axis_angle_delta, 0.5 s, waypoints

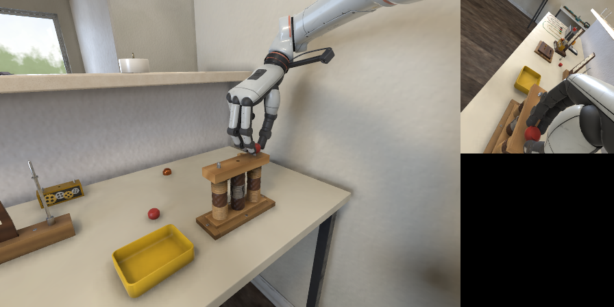R 548 -110 184, 1 0 -100, 9 100 0, 20, tips 20 45 177, 34 86 178, 9 85 178, -14 60 80, -31 59 73. Base. Camera 186 276 360, 72 -60 -36, -65 -76 -1

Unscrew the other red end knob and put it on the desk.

position: -0.1 -0.1 0.0; rotation: 0.09 0.84 -0.54 0.2; gripper: 0.5; thumb: 0.1 1.8 -0.5; index: -0.2 -1.0 -0.3; middle: 0.0 -0.6 -0.2; ring: 0.0 0.1 0.0; little: 0.1 0.0 0.0
base: 0.0 0.0 0.0
